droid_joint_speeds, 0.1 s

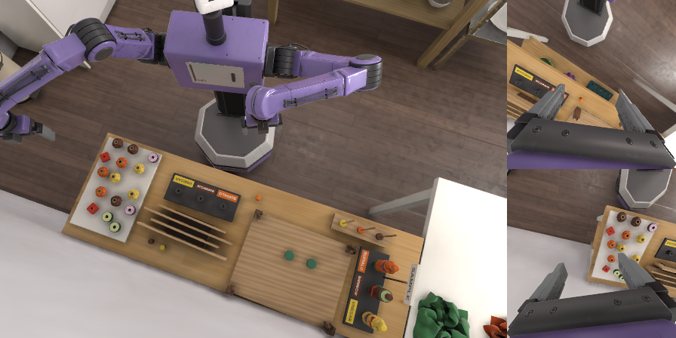R joints 153 5 -47 73 48 -103 -26, 452 -530 313, -1 0 -100, -21 98 0, 94. L joints 151 56 69 123 92 122 -146, 329 184 292, -1 0 -100, -21 98 0, 94. Torso joints 698. Base. Camera 701 207 1303, -23 -3 -97, -12 99 0

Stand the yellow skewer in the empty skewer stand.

[-0.07, 0.02, 0.41, -0.10, -0.36, 0.11, -1.21, 0.00, -0.20, -0.07, -0.18, -0.40, -0.09, -0.09, 1.23, 0.00, 0.000, 0.000, 0.000, 0.00]
